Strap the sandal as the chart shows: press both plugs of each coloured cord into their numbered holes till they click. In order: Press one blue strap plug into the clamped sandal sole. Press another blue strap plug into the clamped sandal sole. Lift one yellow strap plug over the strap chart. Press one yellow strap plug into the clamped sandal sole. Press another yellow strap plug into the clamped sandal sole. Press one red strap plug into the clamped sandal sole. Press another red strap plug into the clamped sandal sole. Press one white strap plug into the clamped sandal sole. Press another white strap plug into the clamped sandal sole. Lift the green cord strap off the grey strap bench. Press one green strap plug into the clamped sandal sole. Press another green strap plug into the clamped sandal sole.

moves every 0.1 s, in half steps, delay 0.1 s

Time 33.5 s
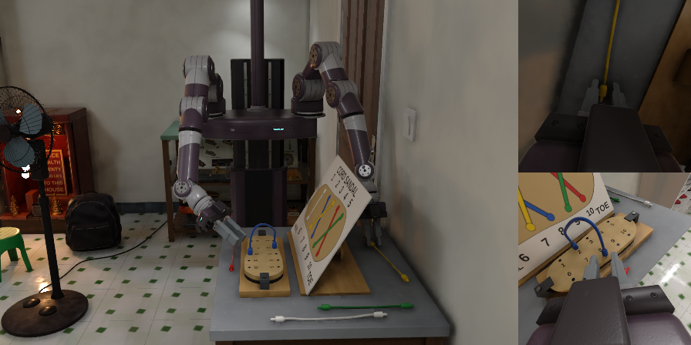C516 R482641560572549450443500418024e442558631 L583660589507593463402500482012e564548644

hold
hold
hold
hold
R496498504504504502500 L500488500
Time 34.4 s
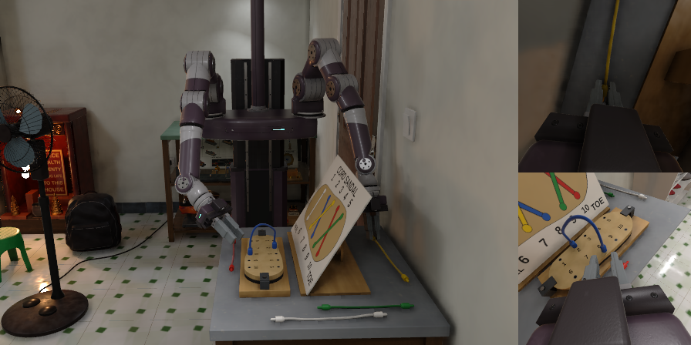C516 R479639562565555447436502423024e443554633 L584652589507593463402500482012e563543645

R435470568521536512500 L499390520
R426466575523534512500 L498386524500498500500
R424466577523532512500 L498388528
R422466579521532512500 L496392532502498500500
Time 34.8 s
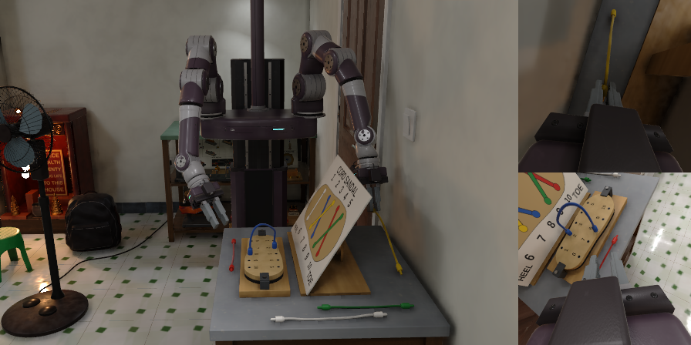C516 R465633576546567442418507442024e442537643 L583630593507592462402500481012e562522650

R422466579521532510500 L495392538502496500500
R422466579521532510500 L495394544
R420464580521532512500 L494396550500496500500
R422464579523534512500e494458530 L494402558e482408555
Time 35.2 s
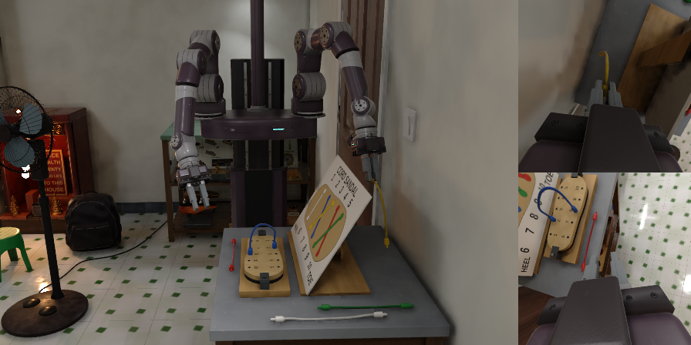C516 R447625594525579445406507467024e438518656 L582605602509592462402500478012e558496661

R429466573525538512500 L491406566502496500500
R442472560523536512500 L491412572502496500500
R457482545521532512500 L490418578500494500500
R472488528517524509500 L488418581500494500500
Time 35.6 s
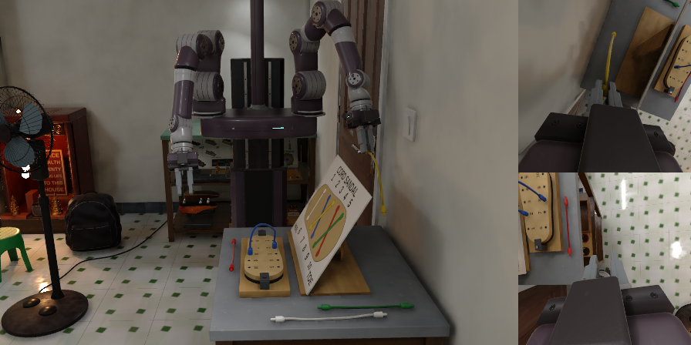C516 R435620606508587452401503489024e438509663 L580588614510592462403500476012e554483672

R485492515512514505500 L486416577504494500500
R494496506506506502500 L486416557510496497500
L486412533515496491500
L483410517517496483500
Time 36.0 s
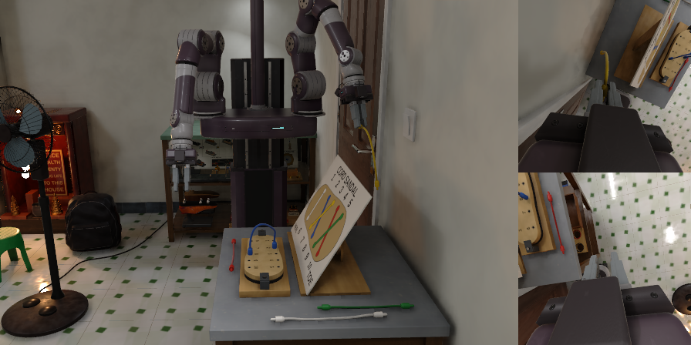C516 R433619609501591458400500498024e439506663 L577571627513593465404503473012e544471689

L478404504518494473500
L472402496509494465500
Re495490480 L465404489497496462500e500496532
L457412487484502469500e514498557
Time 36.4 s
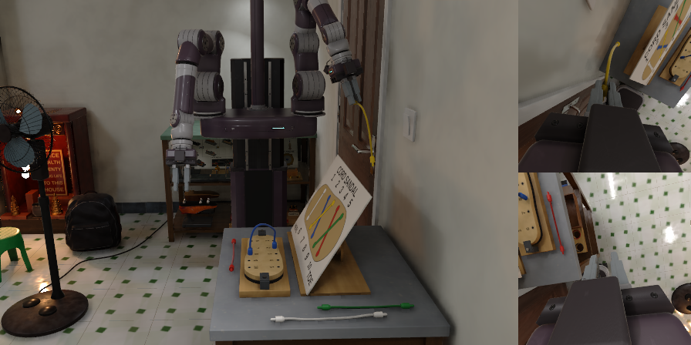C516 R433619608501591458400500498024e439505663 L572551628533591473408525470012e539467701

L449418484475512480500
L445428484472520496500
L441436484475526510500
L437448483481530519500
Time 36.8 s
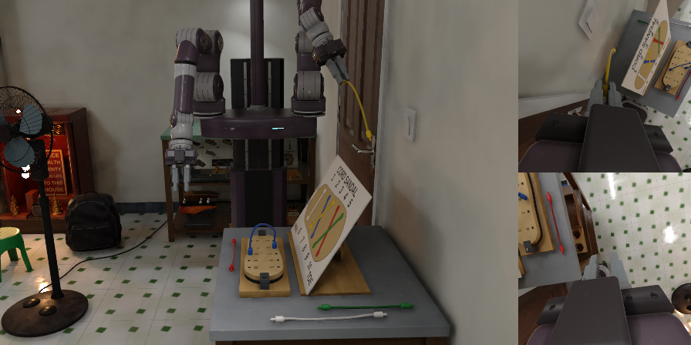C516 R433619608501591458400500498024e439504661 L559534624536581454407528476012e543468717

L433456483484532521500
L433468481484532523500
L433478481486532523500
L433492481486534523500
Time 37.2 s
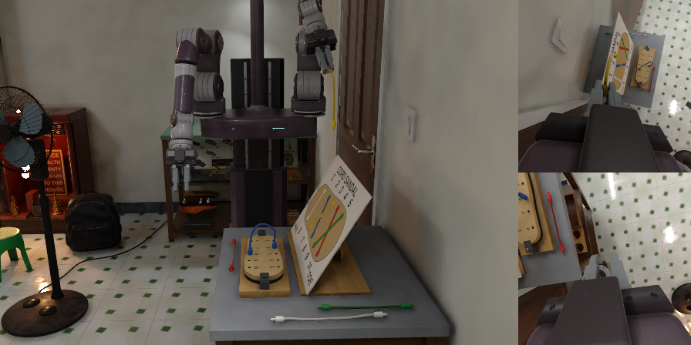C516 R433619608501591458400500498024e439504661 L548527621516579441401514492012e544470722

L433502483488534523500
L437516485494534524500
L441528486501536520500
L447546486509536513500
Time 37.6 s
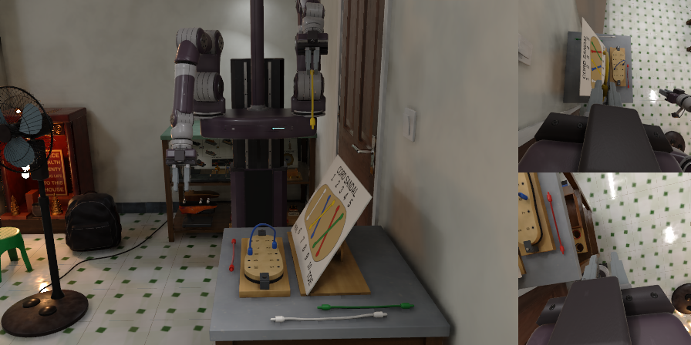C516 R433619608501591458400500498024e439504661 L535529617490576436401499515012e542470722

L453560487520536505500
L461578489526534496500
L469592492527530486500
L476598496521524481500
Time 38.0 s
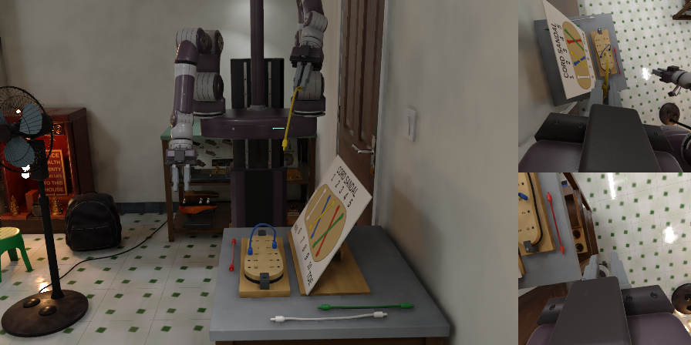C516 R433619608501591458400500498024e439504661 L526543614475584452408494538012e541466708

L486596499513516483500
L494578504507508488500
L498550504502504494500
L500526504e497506482
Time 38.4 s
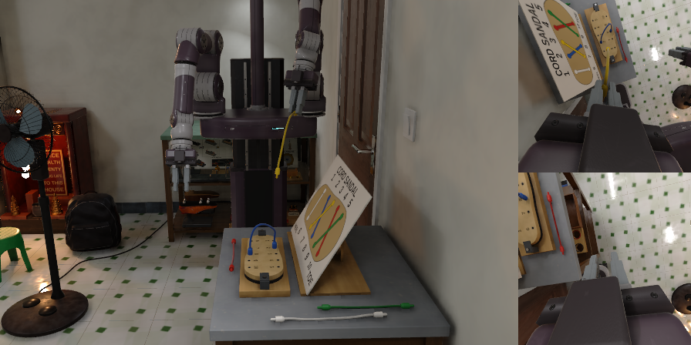C516 R432619608501591458400500498024e439504661 L523561614480591463411500546012e541465690

Le500504496
hold
hold
hold
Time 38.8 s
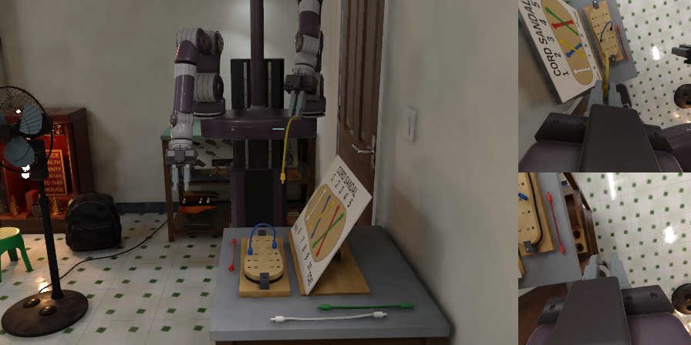C516 R433619608501591458400500498024e439504661 L523563614480591463412500547012e541465688

hold
hold
R502500502 L502500500
hold
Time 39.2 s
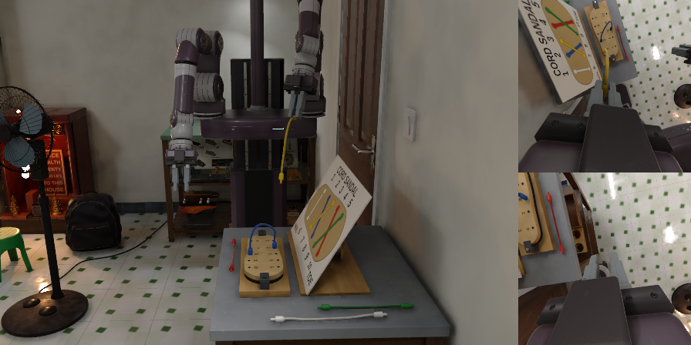C516 R433619608501591458400500498024e439504661 L523563614480591463412500547012e541465688

hold
R500498500
B500499501
B499494507
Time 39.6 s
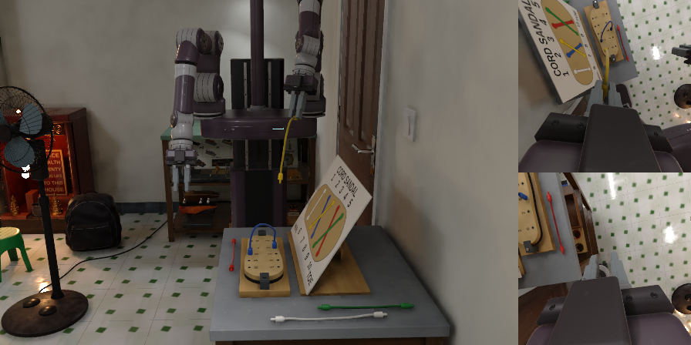C516 R433619608501591458400500498024e439504661 L523563614480591463412500547012e541465688

B497486517
B494477528
B493469538
B492461547
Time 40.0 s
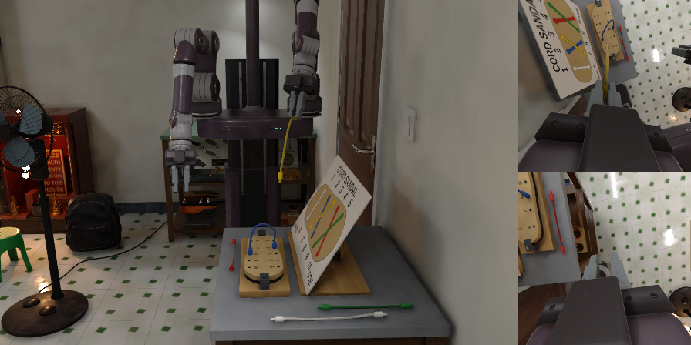C516 R432619606503591458400500493024e436504659 L523563617482591462409500542012e536465691

B490454555
B489447563
B489442570
B489437576
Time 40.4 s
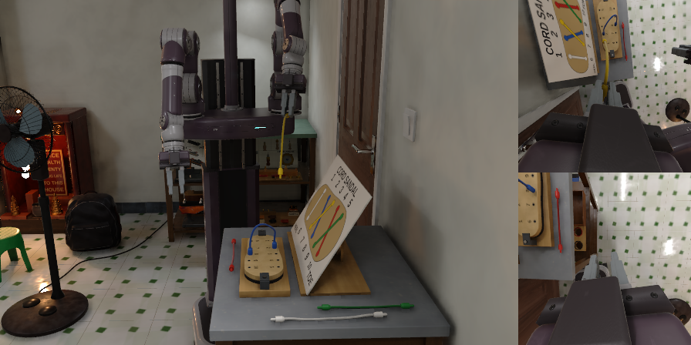C516 R430619601510591459403500476024e425504654 L517563626489591459403500526012e520465701

B488433580
B488431583
B488430585
B487430585
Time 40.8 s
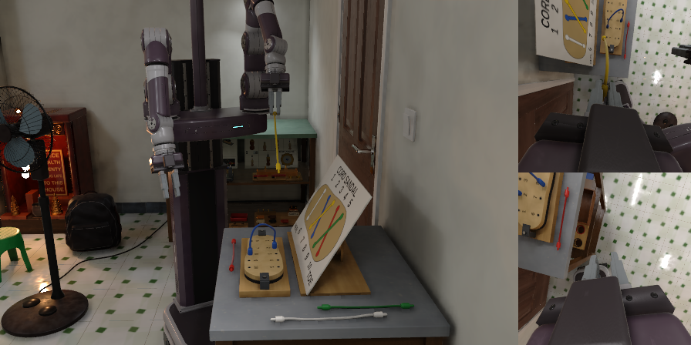C516 R428619592519591463411500454024e412504643 L507563637499591458400500503012e494465710

B487431583
B488433581
B489435577
B489440572
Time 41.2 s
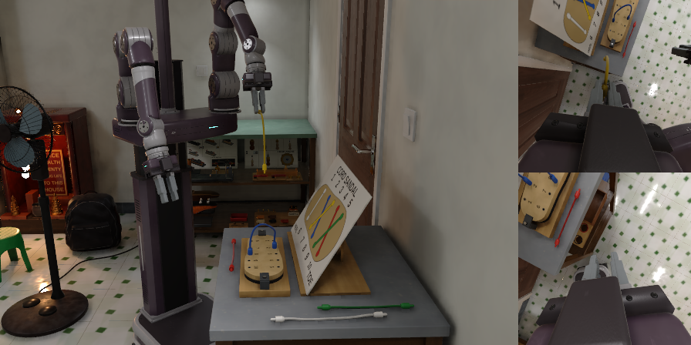C516 R429619583528591468424500435024e401504629 L494563646509591459402500479012e464465714

B489445566
B490452559
B492458550
B493466541
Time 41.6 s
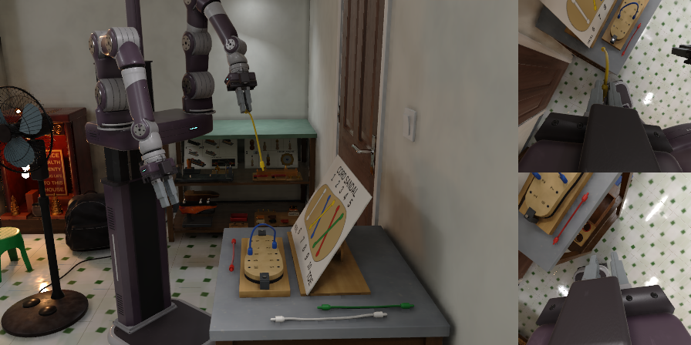C516 R430619576533591474438500422024e395504616 L483563650516591461408500462012e440465711

B494474531
B496483521
B498491511
B500495505
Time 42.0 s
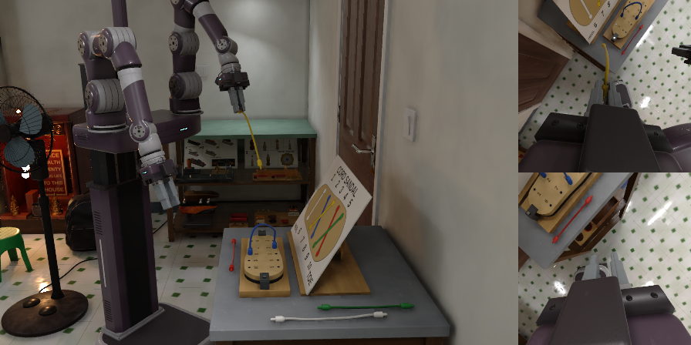C516 R432619573535591477444500417024e392504609 L479563651520591463411500454012e429465708

B503492506
B506484511
B508475517
B511467523
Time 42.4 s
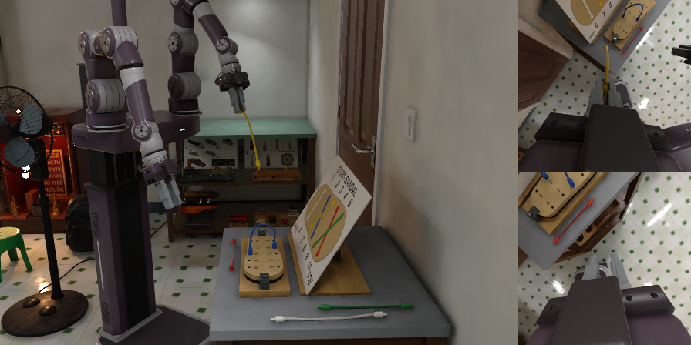C516 R434619571535591477446500416024e393504605 L479563650520591463412500452012e427465705

B514460529
B517453534
B519447538
B521442542
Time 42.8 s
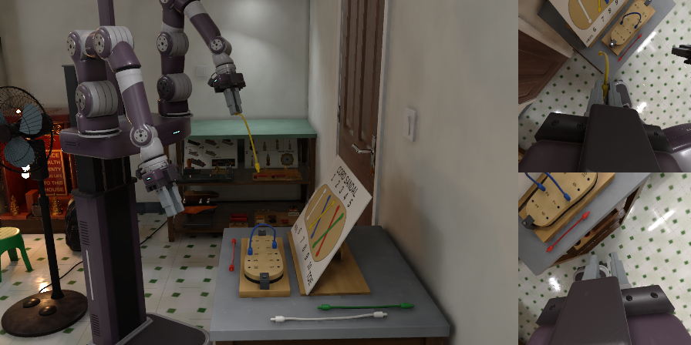C516 R438619557537591481454500411024e395504590 L476563639523591465417500445012e421465692

B522438544
B524434547
B525432549
B525431550
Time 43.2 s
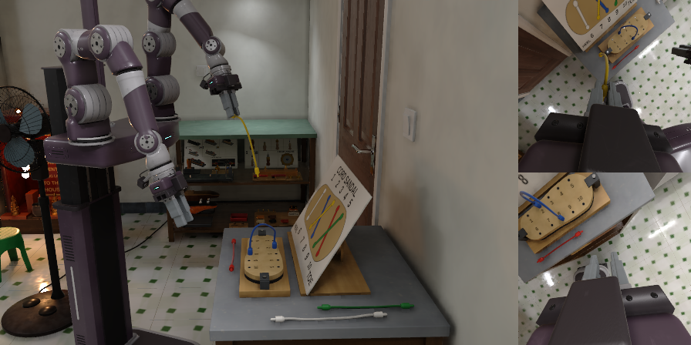C516 R448619538540591486466500406024e400504565 L475563624528591468425500434012e413465670

B525430550
B525431550
B525433548
B524436547
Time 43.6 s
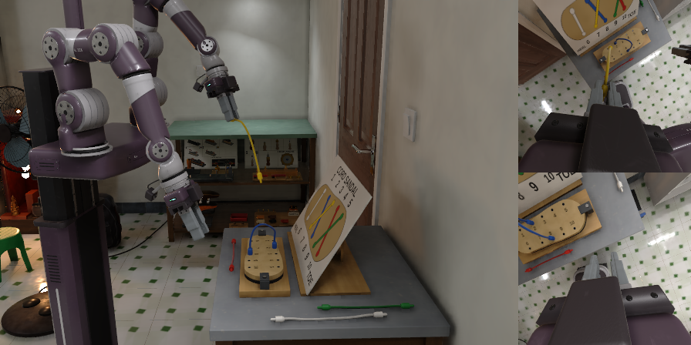C516 R463619516541591492481500402024e413504533 L476563606533591473436500423012e407465638

B522439544
B520443541
B518448537
B516455532
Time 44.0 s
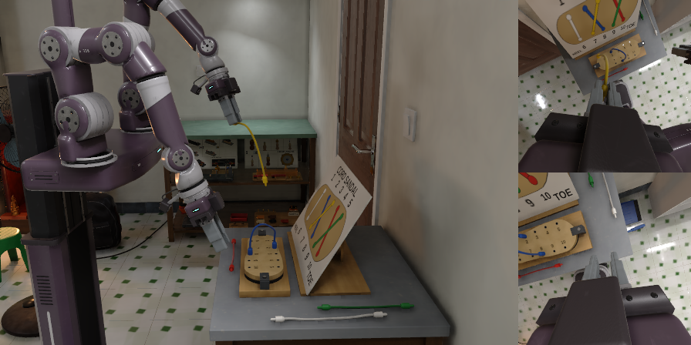C516 R475619503542591497492500400024e422504517 L478563594535591477445500417012e406465621

B513462527
B511469522
B508477517
B505485511
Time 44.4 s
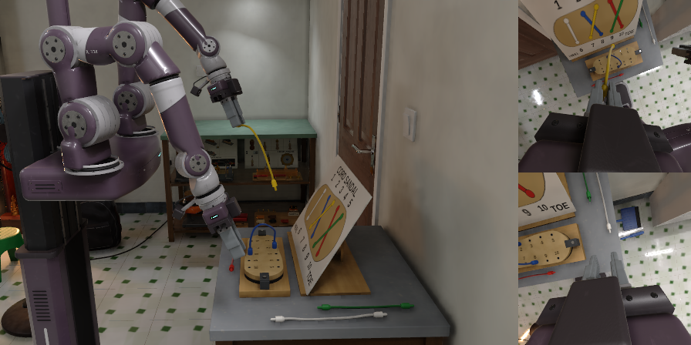C516 R485619495542591500500500400024e431504504 L481563585537591480451500413012e407465606

hold
hold
hold
hold
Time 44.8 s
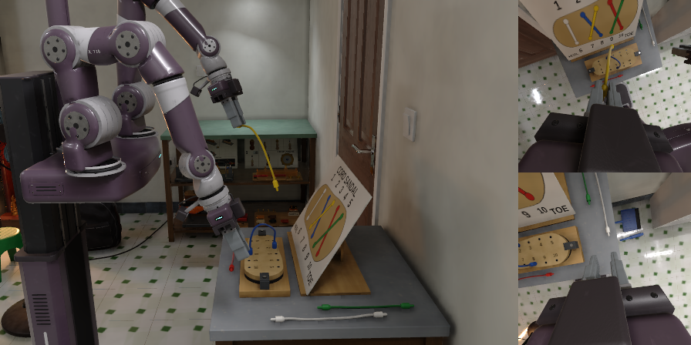C516 R486619494542591501501500400024e433504501 L481563584537591480453500412012e407465603

hold
hold
hold
hold
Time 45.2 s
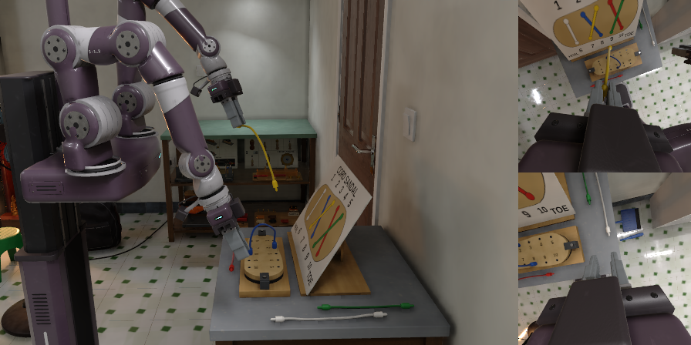C516 R486619494542591501501500400024e433504501 L481563584537591480452500412012e407465603

hold
hold
hold
hold
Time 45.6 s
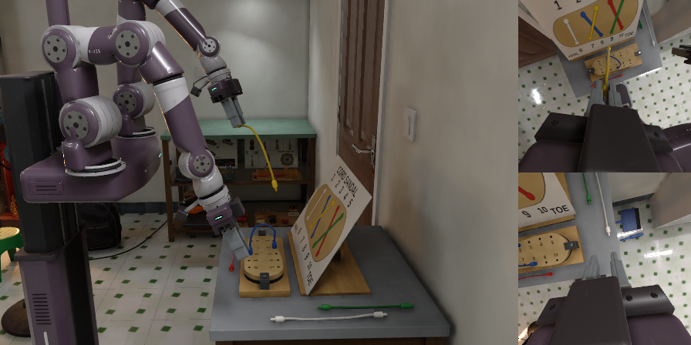C516 R486619494542591500501500400024e433504501 L481563585537591480452500412012e407465603

hold
hold
hold
hold
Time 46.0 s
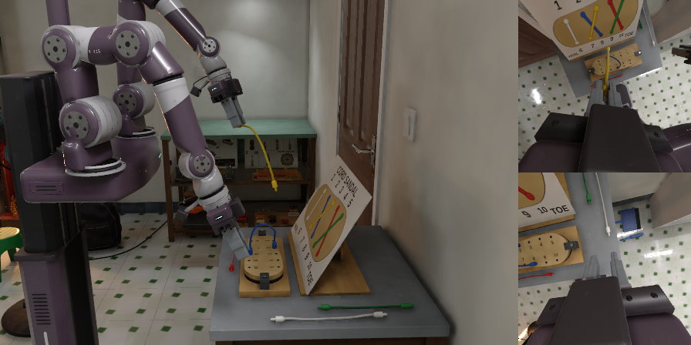C516 R486619494542591500501500400024e433504501 L481563584537591480452500412012e407465603

hold
hold
R500498502496498504510 L498498500502498500500
R500496502491496507500 L498498500504498500500
R502496504483492515500 L500498498508496503500
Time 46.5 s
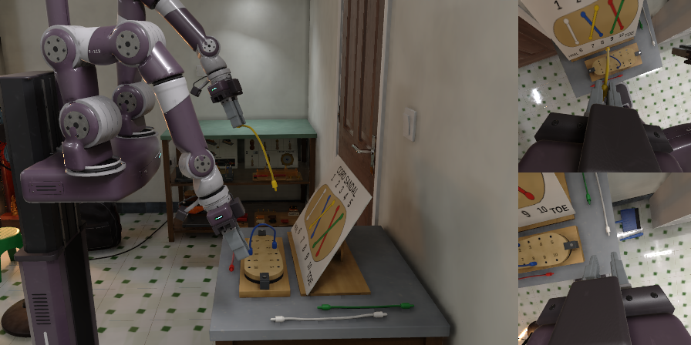C516 R486619494541591500501499400028e433504501 L481563584537591481453500412012e407465603

R502494506476488520500 L500498498512494503500
R504494506470486526500e534492527 L502498498516490501500e502498498
R506492506468484530500 L504498496520486499500
R510490507468484532500 L507498492524482496500
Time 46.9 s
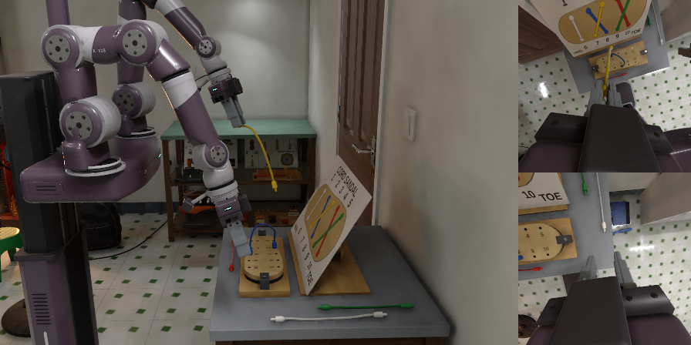C516 R487618495529595488510484402034e436504505 L481563584536593490457507410012e408465602

R509490511470486530500 L509496489527482490500
R509490511469488520500 L511494487525482482500
R509486513466490506500 L513492485522486475500
R511482513465492489500 L515490481508494471500
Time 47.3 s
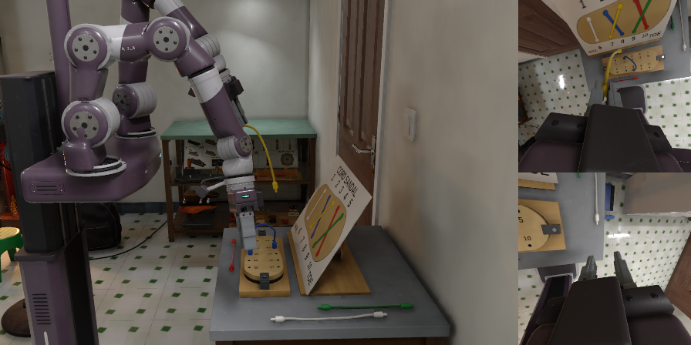C516 R489617497513594468525465409034e447503513 L483563582541590512469526409012e411466599

R515482515467492480500 L516490479494504472500e492506499
R515484515472490474500 L514494477479512480500
R517482517474488472500 L516494477471518488500
R517480517476486470500 L518492475468522494500
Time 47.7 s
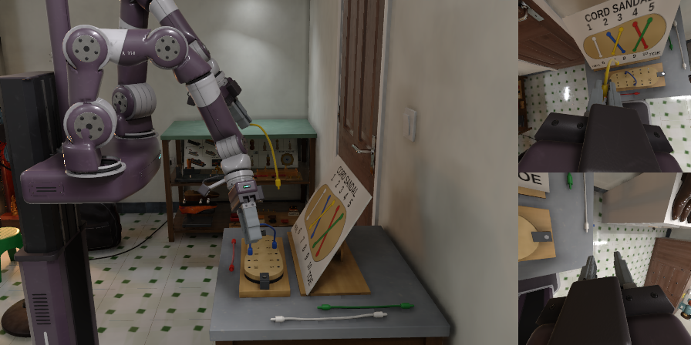C516 R492613500526582448524443422034e443508520 L487561578557582510474530408012e410467598

R519482517478486468500e484518523 L516492475468522496500e495496508
R519482517482484467500 L516490475466522496500
R519480517486482467500e498512522 L516492475466522496500e497500508
R519478519488480467500e505508520 L514492475466520496500
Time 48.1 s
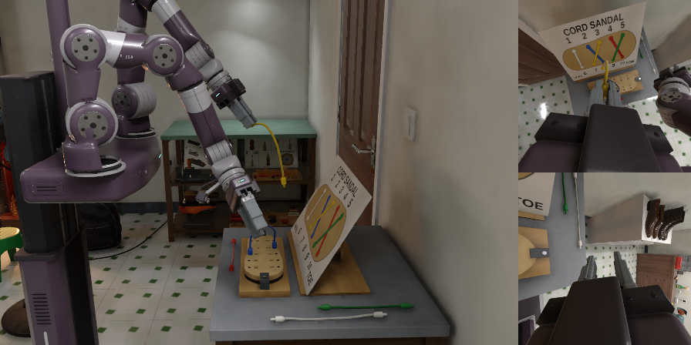C516 R496610504548565441517427434034e439512525 L491560572560579483460511409012e410467600

R521478522490480467500e509510519 L520488475466520494500
R523480522492478467500e507514515 L518488477464520495500
R523480520496474470500e509514509 L518492479464518495500
R523478522498472470500e510512503 L516492479464518495500
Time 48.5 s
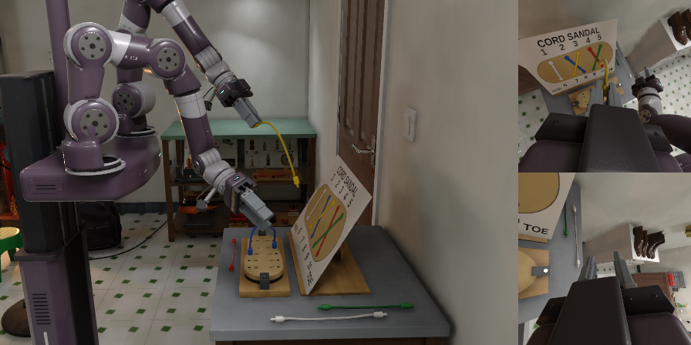C516 R501605508569547446508420440034e440514529 L494559567557570457448491415012e416467601

R521478522500472470500e512514499 L513492481464518497500
R521478522502470472500e513514491 L509492483466518498500
R523478522504468476500e511512483 L507494486466516496500
R523478522506466478500e516508477 L507494490470514496500
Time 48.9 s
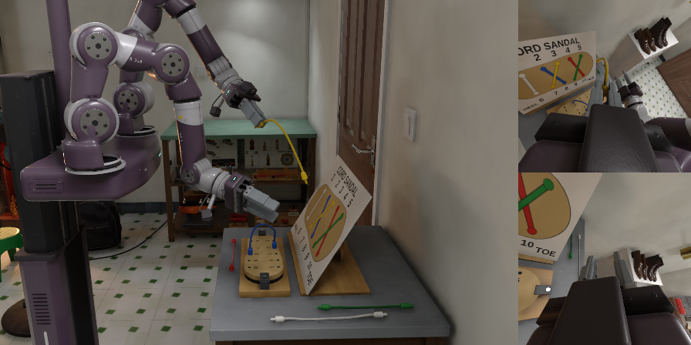C516 R505601513587531462503419441034e442516529 L497558563551555434437472427012e427470602

R521476522507466480500e516506469 L505494492472510498500
R521476522509464483500e513504463 L500494494478508498500
R521478522511462487500 L500498496482506499500
R521476522511462489500 L498496496488506499500
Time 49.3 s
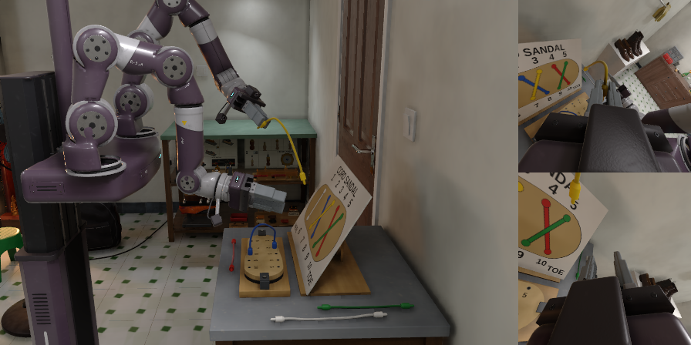C516 R510597518597520486507422438034e445518523 L499557561546540421431461439012e435475605

R521476522511462493500 Le502516502
R523476522510462497500 Le494512500
R523476520510460499500
R521478520510460503500
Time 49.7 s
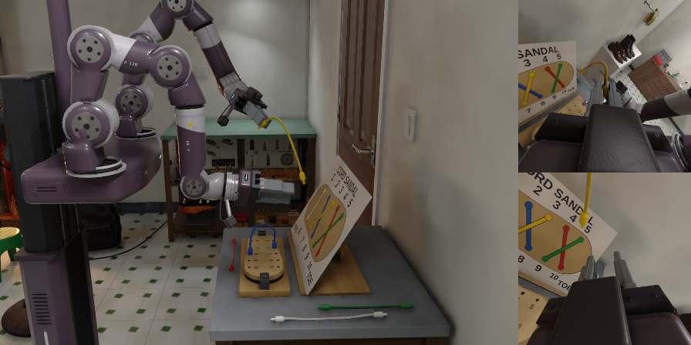C516 R515592524598515514521427435034e446516514 L499557561544536418429458443012e437477606

R521480520508462507500
R521480520507462511500
R519480519505462514500
R517480517503464518500
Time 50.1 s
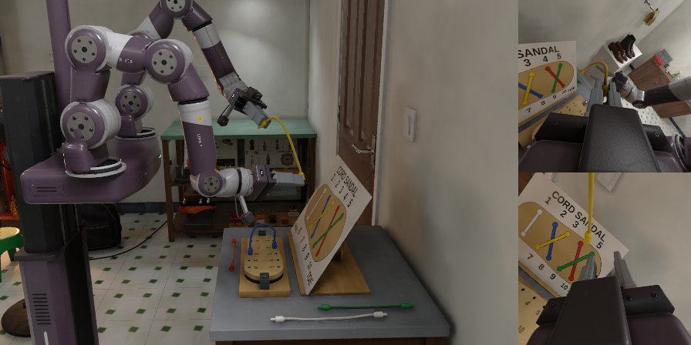C516 R519588528589517541541432439034e448513505 L499557561544536418429458443012e437477606

R517480515503464520500 L498498500
R517480515500466522500
R517482515498468524500 L498500500498500500500
R515484515494470528500
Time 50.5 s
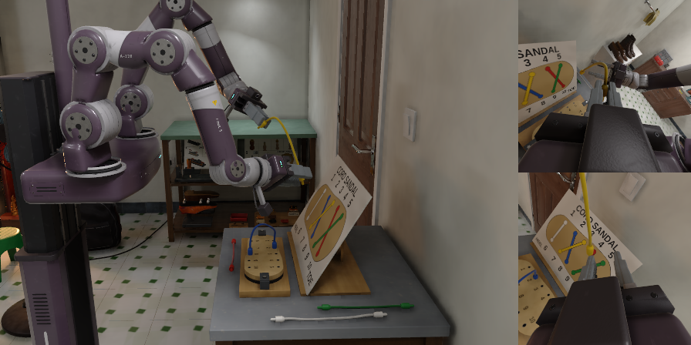C516 R522585533573528563564441451034e450508500 L499557561545536418429458443012e437477606

R513484513492474529500 L498498502
R511486513490476531500
R509486515488478531500
R509488515486480531500
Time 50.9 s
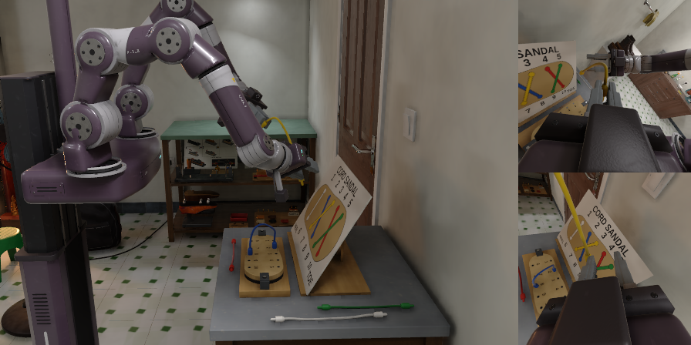C516 R526582535552544573583454468034e453503499 L499557561545535418429457443012e437478606

R507490513482482531500
R505492508480484533500
R505492508478488532500
R504492506476492528500
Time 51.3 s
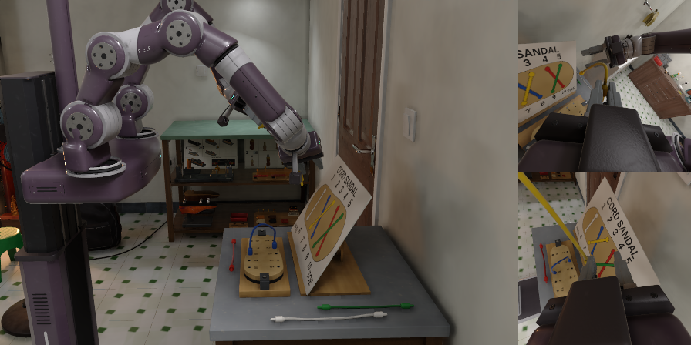C516 R528580538531563571595471484034e458499502 L499557561545535418429457443012e437478606

R502492506476494524500
R500494504483496517500
R500496502489498511500
hold
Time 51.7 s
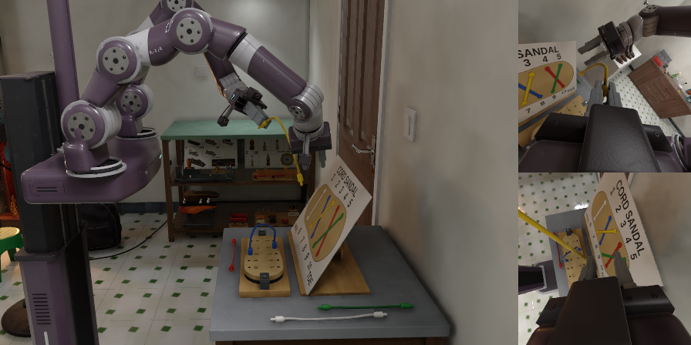C516 R529579539515578561599487492034e461499506 L499557561545535418429457443012e437477606

R498500502498500502500
hold
R498498500
hold
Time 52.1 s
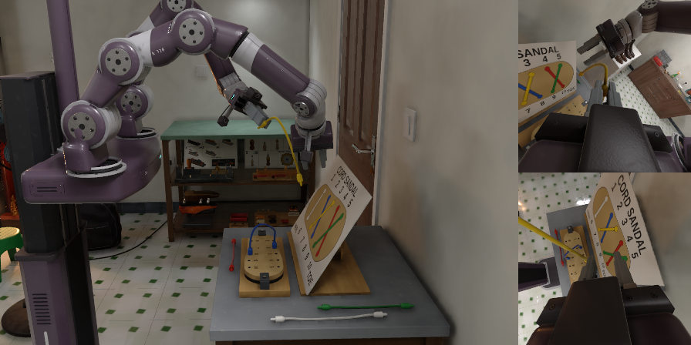C516 R529579539514579559599489493034e462499506 L499557561544535418429457443012e437477606

hold
R496496500
L496498500
hold
R496498502
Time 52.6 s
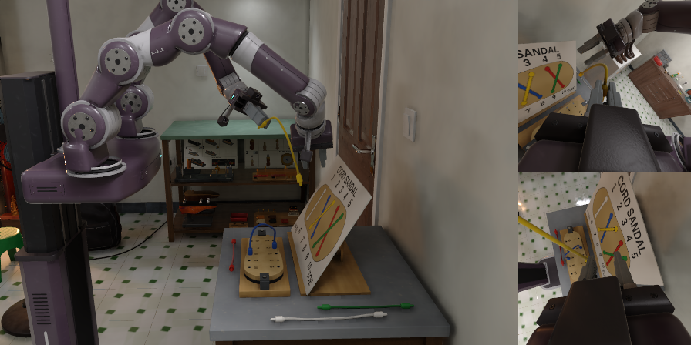C516 R529579539514579559599488492034e461499506 L499557561545535418429457443012e437477606

hold
L498498500
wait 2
R492498499
R484498499
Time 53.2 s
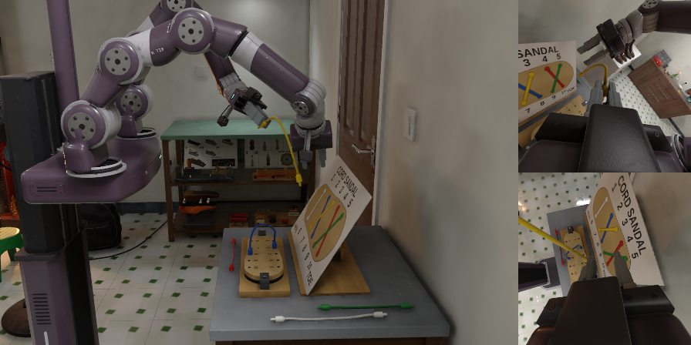C516 R529579539514579559599488492034e461499506 L499557561544535418429457443012e437477606

R470498500494500496500
R460500501486500493500
R455506507481502489500
R459516513477502486500
